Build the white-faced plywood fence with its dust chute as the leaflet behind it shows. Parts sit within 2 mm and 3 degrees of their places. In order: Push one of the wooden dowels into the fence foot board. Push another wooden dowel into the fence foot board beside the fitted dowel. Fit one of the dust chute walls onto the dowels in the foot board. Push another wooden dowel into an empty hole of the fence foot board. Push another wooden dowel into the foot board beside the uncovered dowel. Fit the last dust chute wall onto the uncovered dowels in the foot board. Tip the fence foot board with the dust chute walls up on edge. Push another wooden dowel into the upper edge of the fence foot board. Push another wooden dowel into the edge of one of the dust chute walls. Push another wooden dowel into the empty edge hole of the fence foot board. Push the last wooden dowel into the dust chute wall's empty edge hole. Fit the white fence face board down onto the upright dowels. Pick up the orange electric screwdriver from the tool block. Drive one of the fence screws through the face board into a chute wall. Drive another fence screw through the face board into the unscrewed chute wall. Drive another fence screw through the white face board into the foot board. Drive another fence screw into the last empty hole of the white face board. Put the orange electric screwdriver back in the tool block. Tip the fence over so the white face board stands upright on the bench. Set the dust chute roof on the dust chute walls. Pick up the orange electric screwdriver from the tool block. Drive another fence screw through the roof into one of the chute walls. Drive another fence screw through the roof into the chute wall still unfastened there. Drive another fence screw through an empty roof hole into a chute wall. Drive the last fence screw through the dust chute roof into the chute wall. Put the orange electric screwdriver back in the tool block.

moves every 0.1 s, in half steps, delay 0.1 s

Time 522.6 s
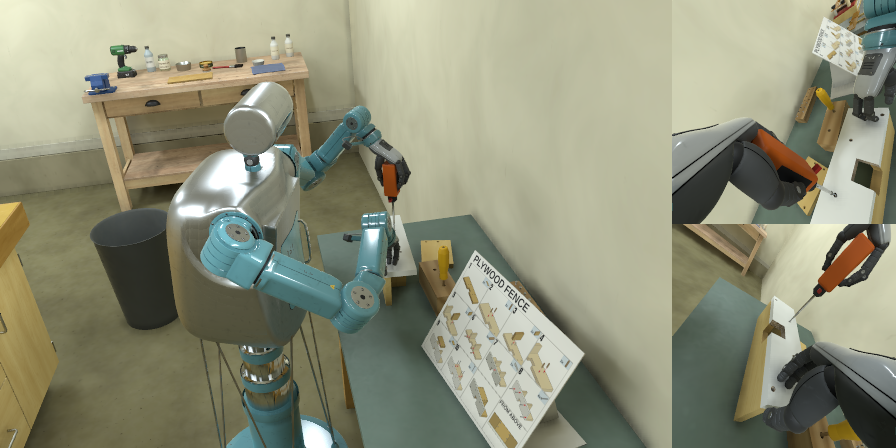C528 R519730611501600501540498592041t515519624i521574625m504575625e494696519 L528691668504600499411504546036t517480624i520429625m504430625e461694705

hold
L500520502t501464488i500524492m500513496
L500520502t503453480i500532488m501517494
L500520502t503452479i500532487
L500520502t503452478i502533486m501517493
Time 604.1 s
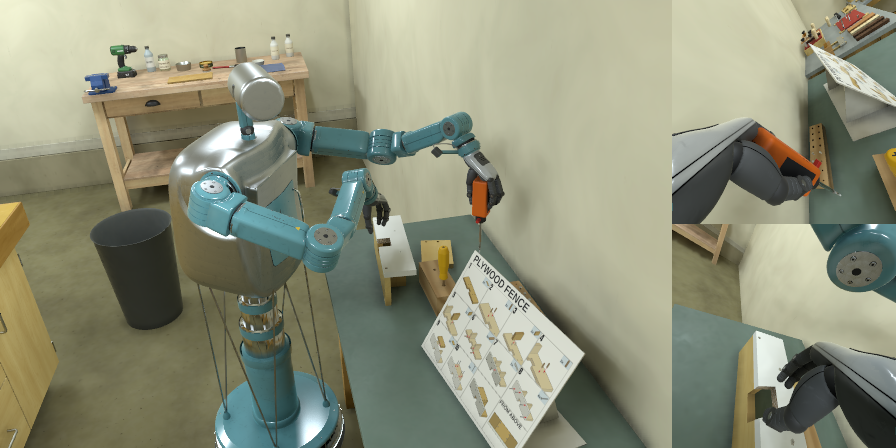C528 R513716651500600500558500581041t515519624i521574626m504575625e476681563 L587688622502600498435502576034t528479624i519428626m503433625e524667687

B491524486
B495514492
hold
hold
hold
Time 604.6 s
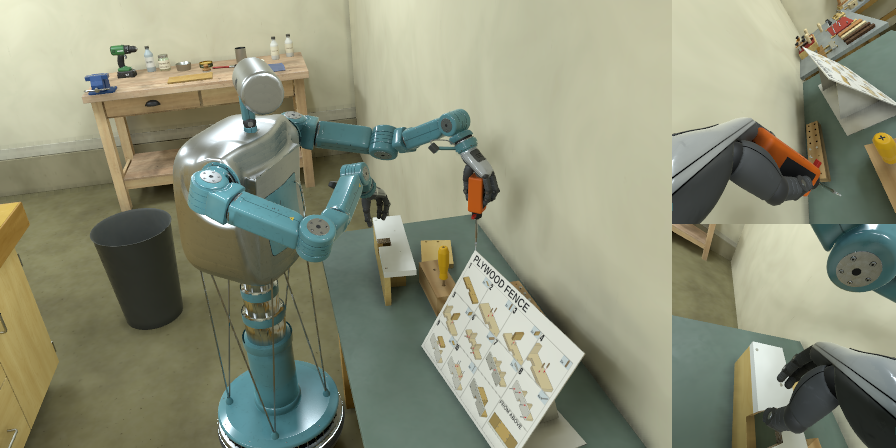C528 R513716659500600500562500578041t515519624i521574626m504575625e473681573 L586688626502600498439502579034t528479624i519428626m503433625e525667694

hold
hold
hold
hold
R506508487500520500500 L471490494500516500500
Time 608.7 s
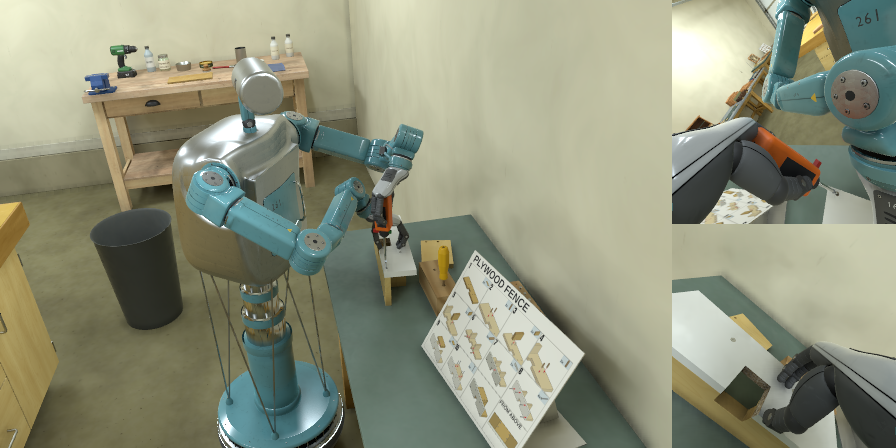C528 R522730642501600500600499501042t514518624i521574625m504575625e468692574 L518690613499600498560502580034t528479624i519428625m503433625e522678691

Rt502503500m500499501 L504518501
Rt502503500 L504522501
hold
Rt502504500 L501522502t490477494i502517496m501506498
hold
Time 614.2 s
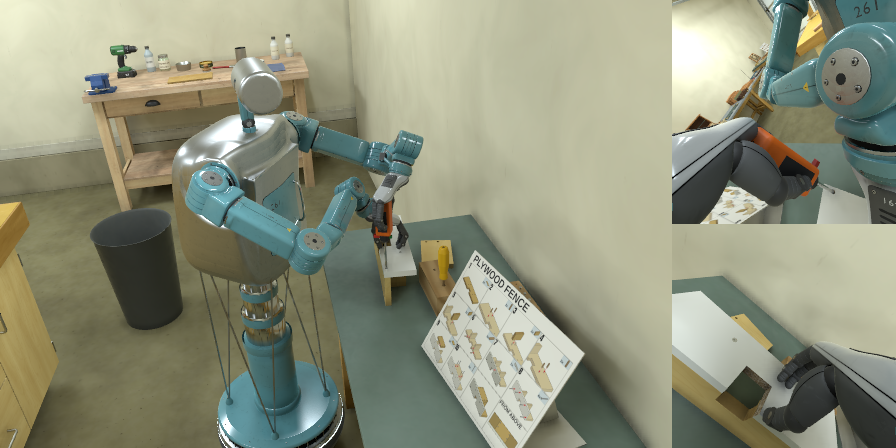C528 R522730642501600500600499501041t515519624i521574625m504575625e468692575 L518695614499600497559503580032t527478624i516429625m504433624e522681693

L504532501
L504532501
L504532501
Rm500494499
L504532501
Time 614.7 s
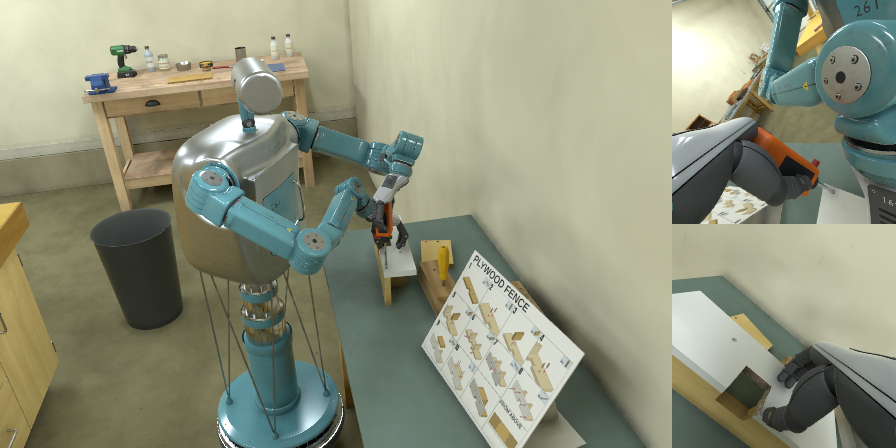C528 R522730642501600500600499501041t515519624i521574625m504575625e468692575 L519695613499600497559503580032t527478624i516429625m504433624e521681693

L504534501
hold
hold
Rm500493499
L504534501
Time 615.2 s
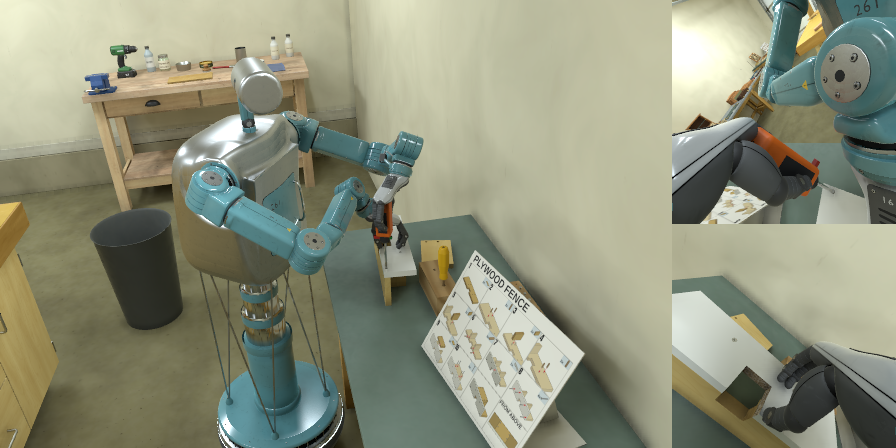C528 R522730642501600500600499501041t515519624i521574625m504575625e468692575 L519696614499600497559503581032t527478624i516429625m504434624e521681693

hold
hold
Rt501507499i501500500
hold
hold
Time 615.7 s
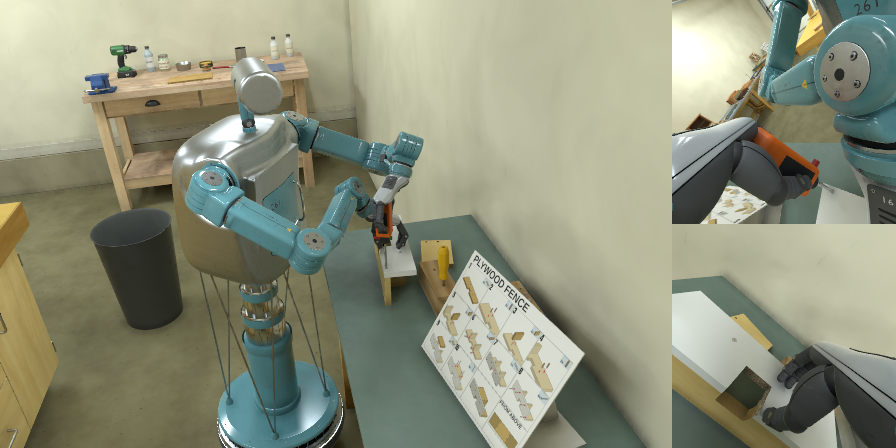C528 R522730642501600500600499501041t515519624i521574625m504575625e468692575 L519696614499600497559503581032t527478624i516429625m504434624e521681693

hold
hold
hold
Ri500501500
Ri499501500
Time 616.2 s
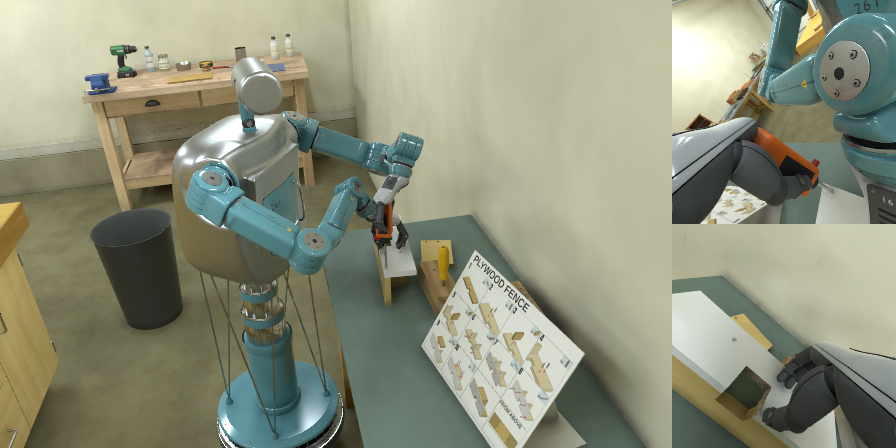C528 R522730642501600500600499501041t515519624i522574625m504575625e468691575 L519696614499600497559503581032t527478624i516429625m504434624e521681693

hold
hold
Rm500493498
L502532501
hold
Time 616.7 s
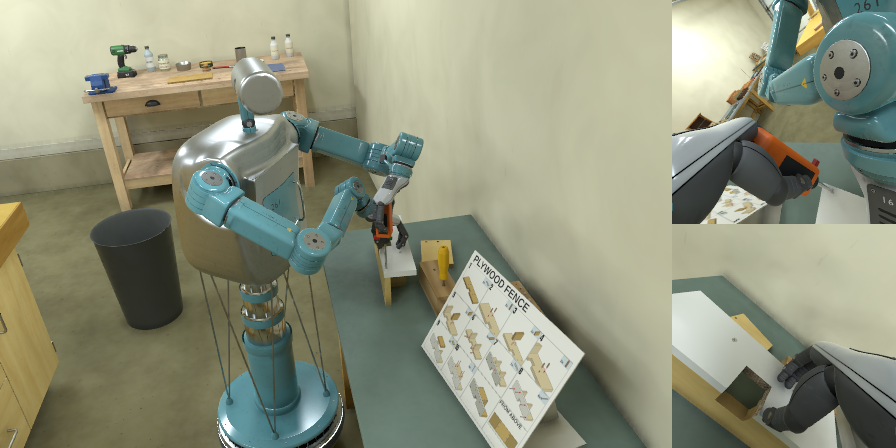C528 R522730642501600500600499501041t515519624i521574625m504575625e468691575 L519696614499600497559503581032t528478624i516429625m504434624e521681693

Rt501508498 L504534501
hold
hold
hold
Rt501508499i501500500 L501518498t493458483i504529490m501512496
L499504496t492464487i504525492m501510497
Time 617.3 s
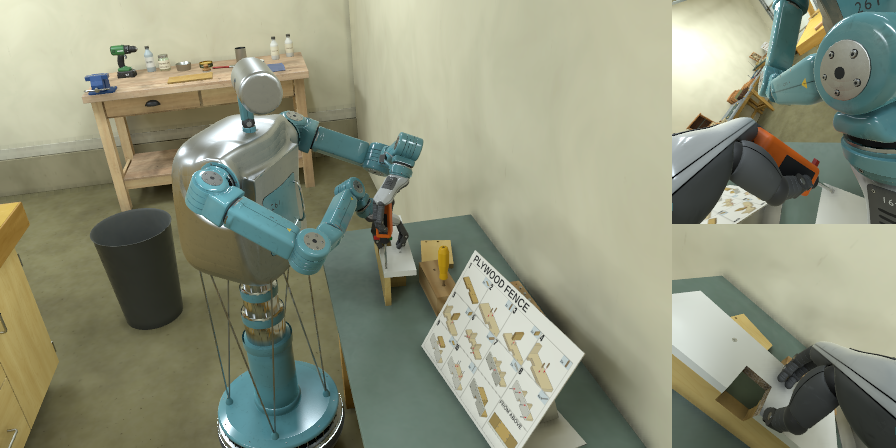C528 R522730642501600500600499501041t515519624i521575625m504575625e468692575 L519696613499600497559503581032t528478624i516429625m504434624e521681693

L499494498t492467489i503523493m501508497
L500486500t492470491i501521494
Rt501508500 L500480500t494471492i500520495m500508497
L501478498t496472492i500519495
L501484498t499473492i499518495
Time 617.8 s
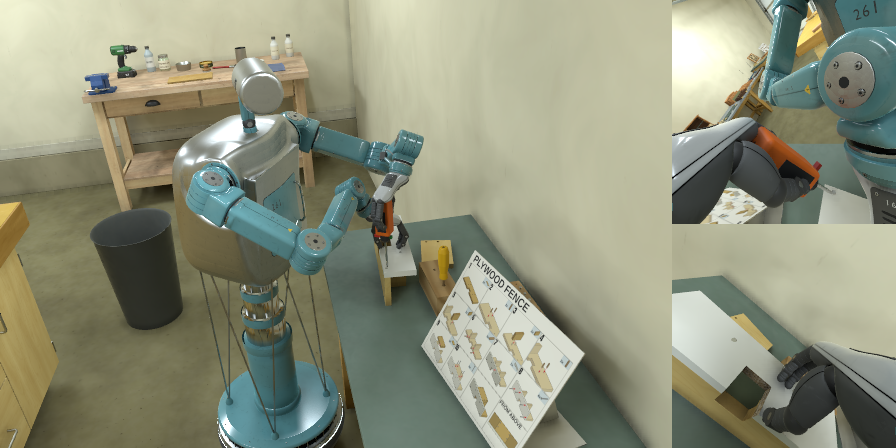C528 R522730642501600500600499501041t515519624i521574625m504574625e468692575 L518694613499600498560502580035t523480624i521428626m504431625e522680692

L502488501t500474493
Rm500493499 Lm501509497
Rt501508499i500500501 Lt501475493i500517495
hold
Ri499500501 Lt501475493
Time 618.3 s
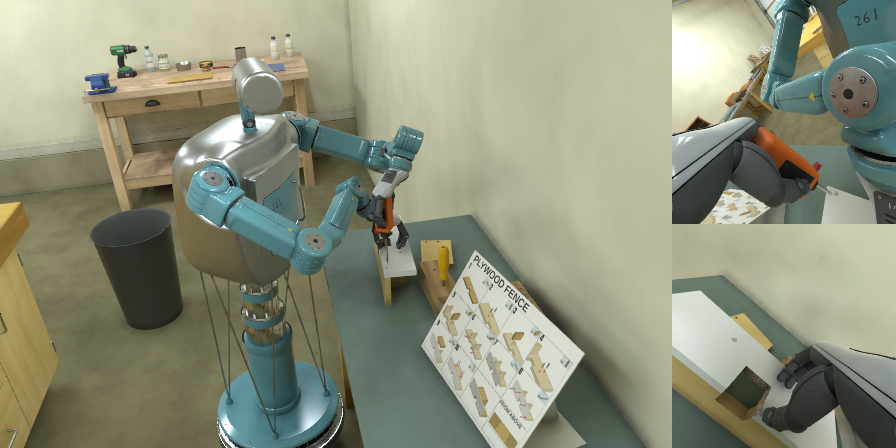C528 R522730642500600500600500501040t515519625i522574625m504574625e468691575 L518691613499600498561502579035t523480624i520428626m504431625e522678691

Lm500508497
Ri499501500 Lt501476494
Rt501509499
hold
Rm500494498
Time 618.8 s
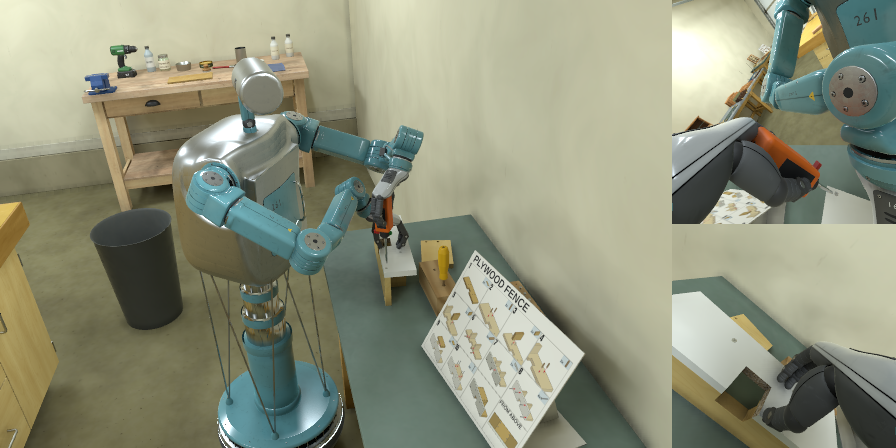C528 R522730642501600500600499501040t515519625i521574626m504574626e468691575 L518691613499600498561503579035t525480624i520429625m504432625e522678691

Lt502476494i500516496
hold
Ri500501500 L502500499
hold
L502500499
Ri500501500
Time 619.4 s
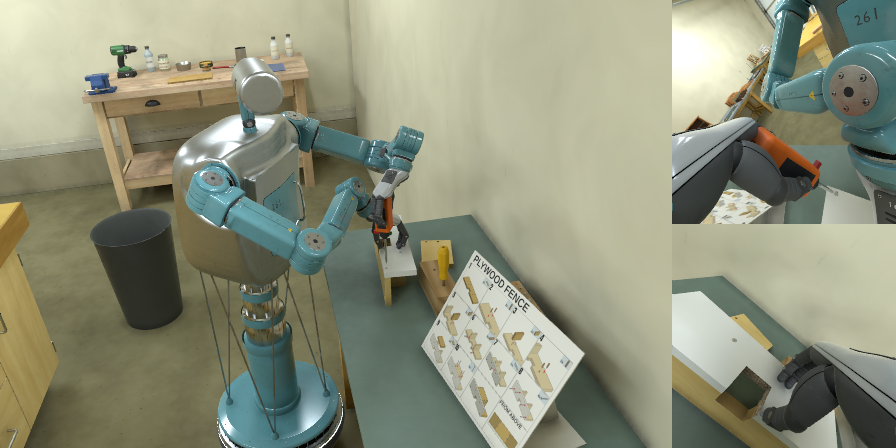C528 R522730642501600500600499501040t515519625i521574626m504574625e468691575 L519691613499600498561503579035t527480624i520428626m504432625e522678691

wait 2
R499506498 L527492508499488502500
R499494498i501500500 L557486518498476501500
R501484498t500508498i501500499 L584486528498466501500
R500478500t500501499m500498499 L595490533500460500500
R498486499t499494501i499500500m500504501 L598502534501458498500
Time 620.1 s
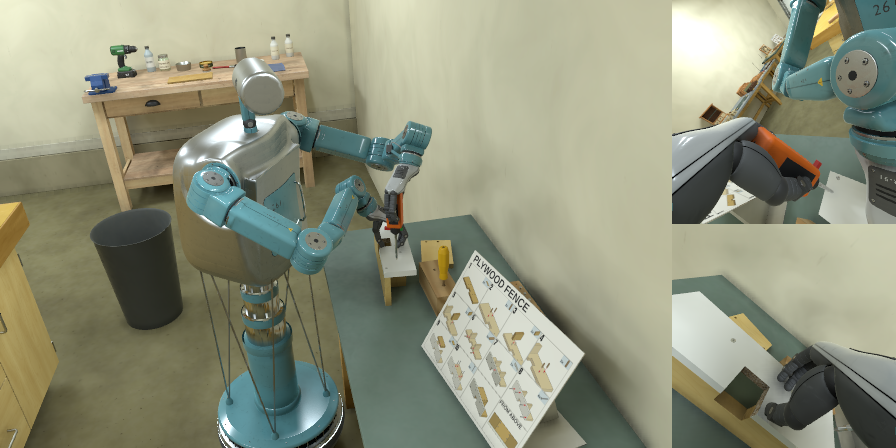C528 R522728642500600500600500501031t516526624i521575625m504569624e469691575 L529690616498600496548504588035t527480624i520428626m504432625e523677695

Rt499493501m500505501 L598520534501458496500
Rt500495501i500499501m500504501 L589542529502464501500
Rt500497500 L574554525501472502500
R500500500 L546550515499482502500
L521538508500492500500
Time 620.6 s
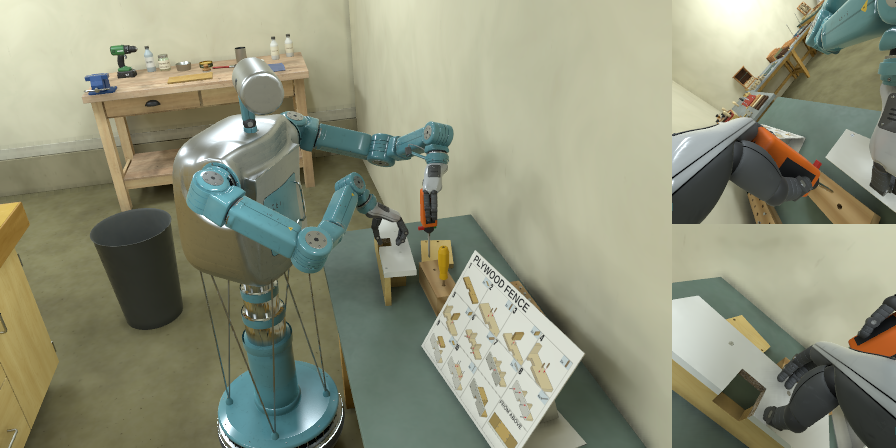C528 R522726642500600500600500501039t515520624i521574626m504574625e469690575 L553697624499600497516503599035t527480624i520428626m504432625e524677703

L505526504
L502516501
L500506500501498498500
hold
L498498499500500500500
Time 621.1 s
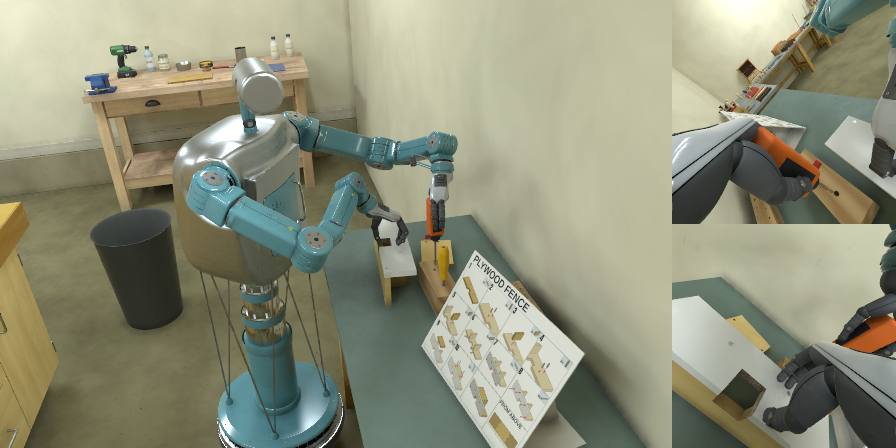C528 R522726642500600500600500501040t515519624i521574626m504574625e469690575 L556704625499600497512503599035t527480624i520428626m504432625e523680704

hold
hold
L500498500
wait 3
L498506501
L498516501
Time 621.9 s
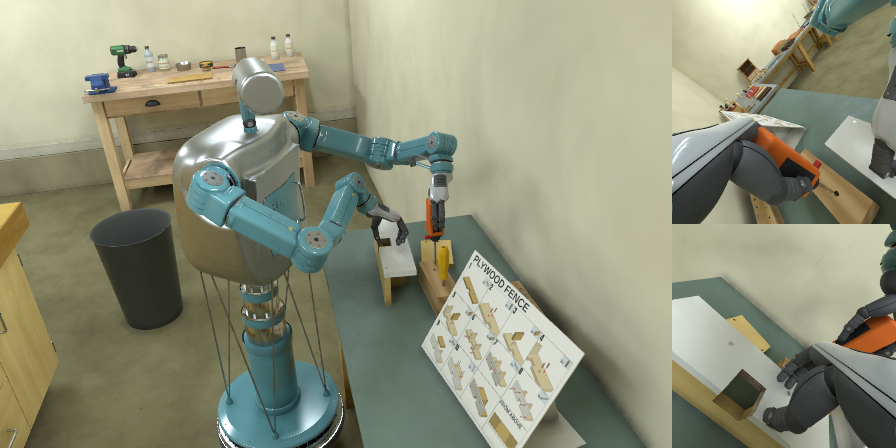C528 R522726642500600500600500501040t515519624i521574626m504574625e469690575 L556704625499600497512503599035t527480624i520428626m504432625e523680704

L499520502499502502500
L500520500
L500522500500500500500
L498528499
L500538500
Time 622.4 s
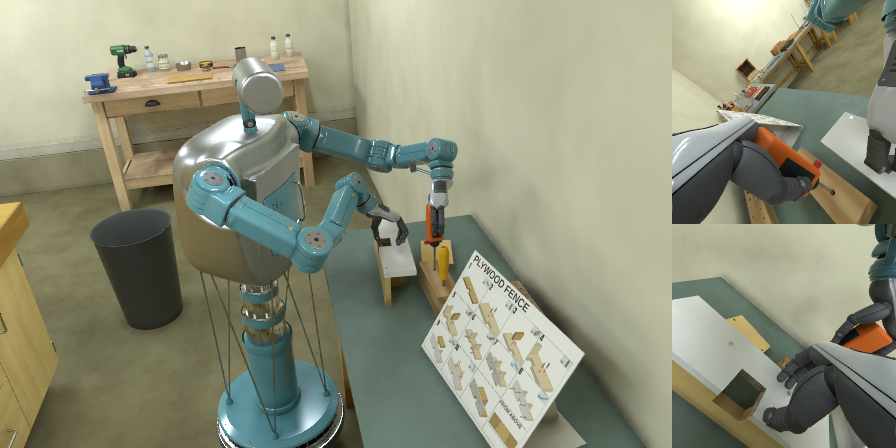C528 R522726642500600500600500501040t515519624i521574626m504574625e469690575 L556709625498600497512503599035t527480624i519428626m504432625e522683704

L500544500
L500544500e494514507
L500538500
L499528502
L498520501
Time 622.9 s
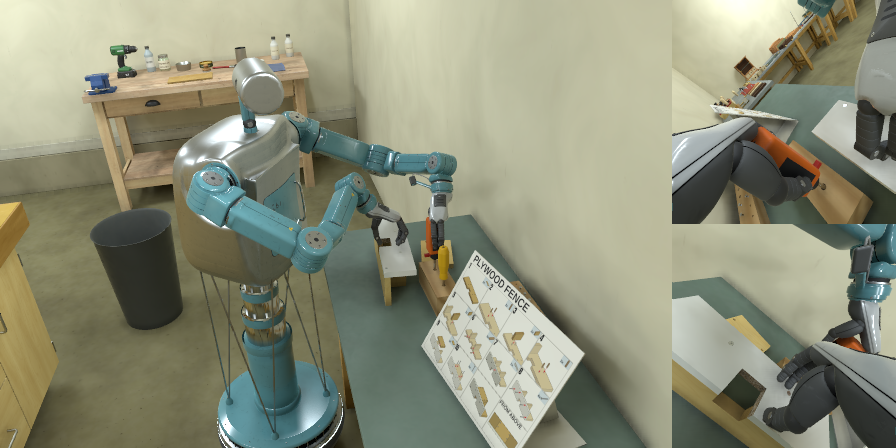C528 R522726642500600500600500501040t515519624i521574626m504574625e469690575 L556720625499600497512503599035t527480624i519428626m504432625e520687705

L500510500
hold
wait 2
Lt501488498i500509498m500504499
Lt500501500i500501500m500501500
Li500499500m500499500
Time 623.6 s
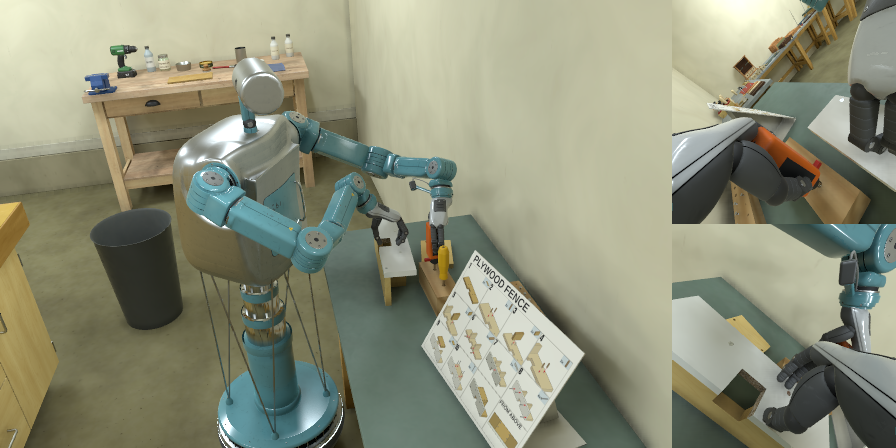C528 R522726642500600500600500501040t515519624i521574626m504574625e469690575 L556723626499600497512503599035t527480624i519428626m504432625e519689705

Lt500501500i500498500m500498500
Lt500501500i500498500m500498500
L500500500t500502500i500498500m500497500
Lt496508500i500492500m500490500
Lt491513499i501486499m500486500
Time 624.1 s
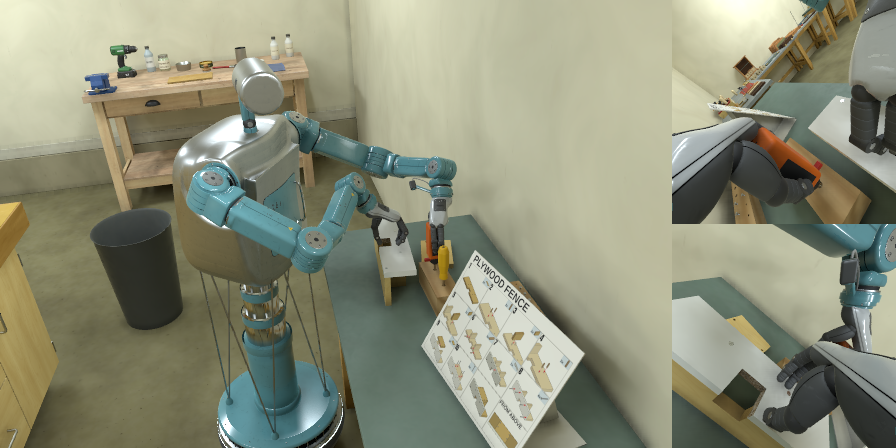C528 R522726642500600500600500501040t515519624i521574626m504574625e469690575 L556723625499600497512503599041t527483624i520425626m503429625e520688705

Lt488513499
Lt492504500i501495500
Lt497499500i501501500m501498500
hold
Lt500498500
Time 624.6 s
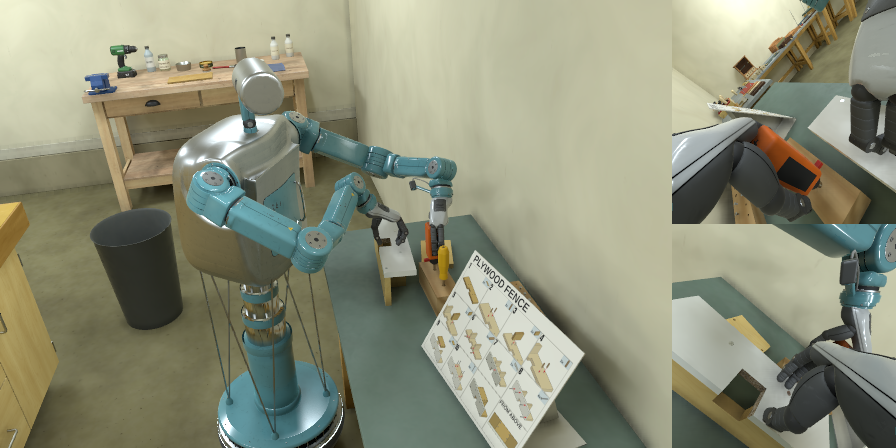C528 R522726642500600500600500501040t515519624i521574626m504574625e469690575 L556723625499600497512503599065t515494624i521413625m504415625e519689705

hold
hold
R500490500500482500500t500495500i500506499m500506500 L500486500
R500480500500466500500t500489500i500511499m500511500 L500468500
R500476500500458500500t500484500i500516500m500516500 L500450500
R500476500500458500500t500484500i500515500m500515500e500474469 L500440500
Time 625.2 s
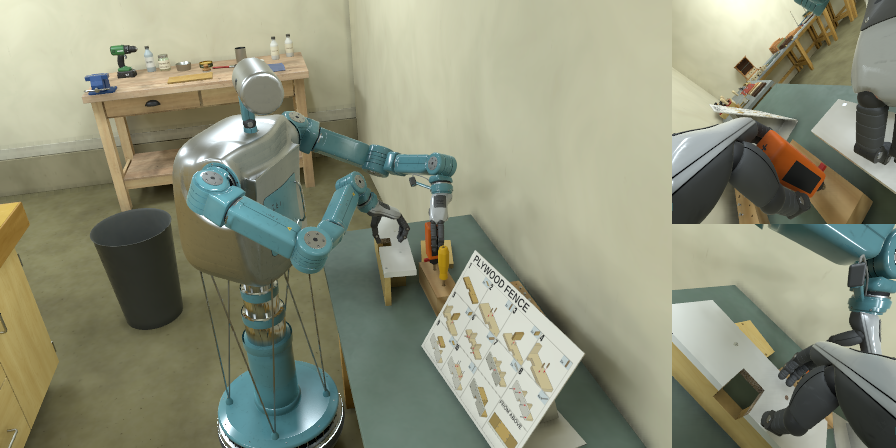C528 R522724642500600500599500517054t515512624i521582625m504582625e469689572 L556719625499600497512503599063t515492624i521414625m504415625e520687705

R500476500500458500500 L500432500
R500476500500460500500 L500428500
R500476500500460500500 L500434500
R500478500502462501500 L500444500
R500486500502476501500 L500468500
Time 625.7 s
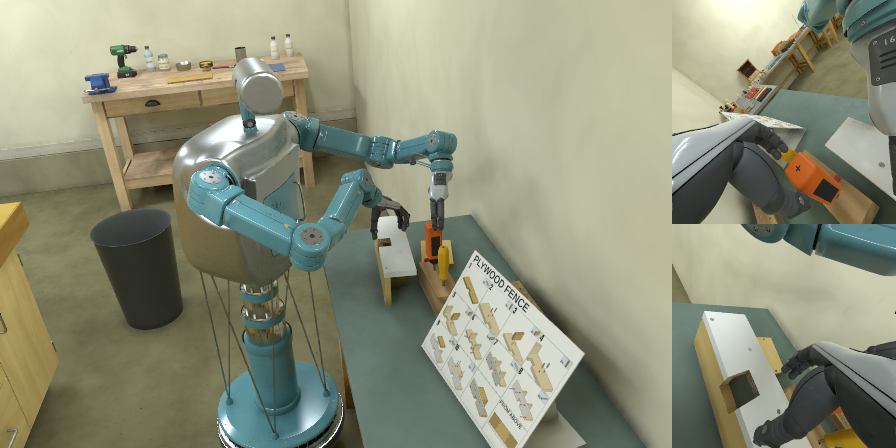C528 R522717642501600499585500552080t515499624i522594625m504594625e469683565 L556701625499600497512503599063t515492624i521414625m504415625e523680704

R501496498500490500500
hold
R500500500 L500500500
hold
B500496504
B501485515
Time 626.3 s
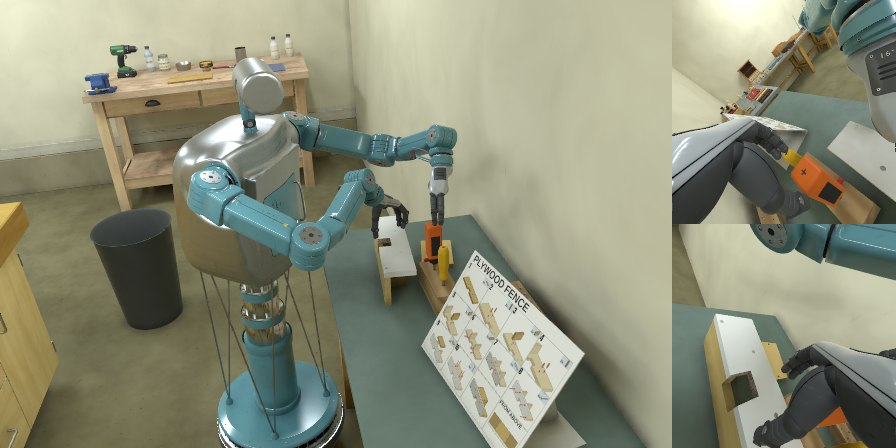C528 R522716642501600500581500559080t515499624i522594625m504594625e469681564 L556699625499600497512503599063t515492624i521414625m504415625e524678704

B503470529
B504456541
B505448549
B506445552
B505449550
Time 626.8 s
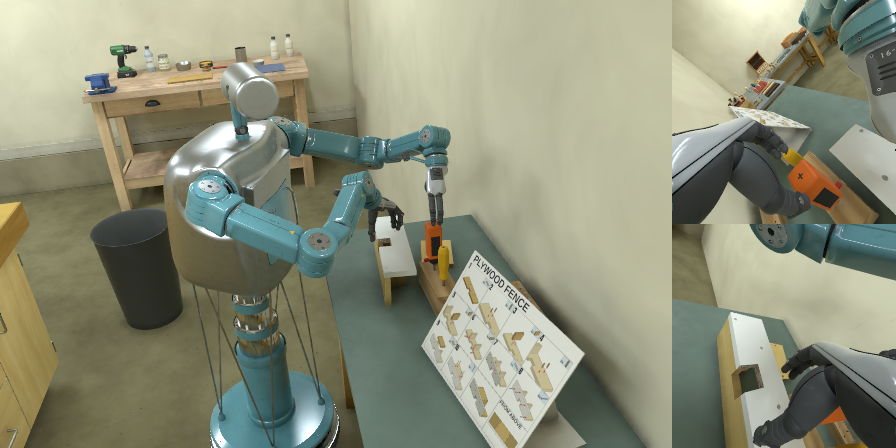C528 R518716637501600500573500568080t515499624i522594625m504594625e475681554 L553699625499600497500503600063t515492624i521414625m504415625e512678699

B504457542
B503469530
B502484516
hold
hold
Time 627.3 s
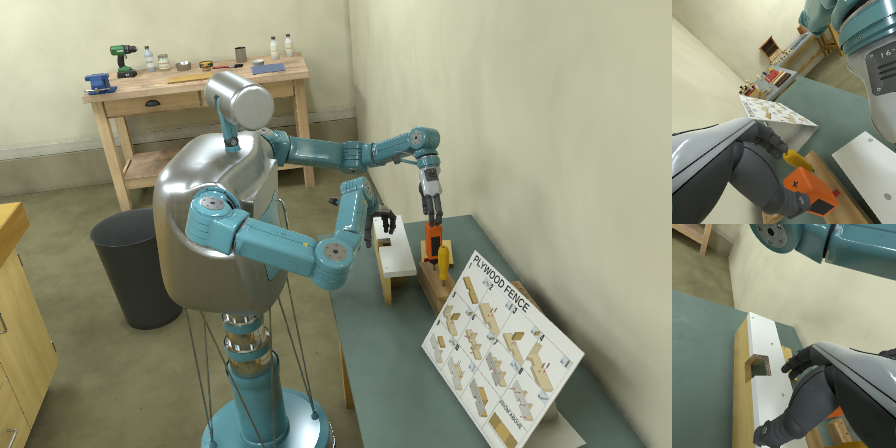C528 R514716631501600500563499577080t515499624i522594625m504594625e483681543 L551699624500600497486503599063t515492624i521414625m504415625e500678692

hold
hold
R501500498
hold
hold
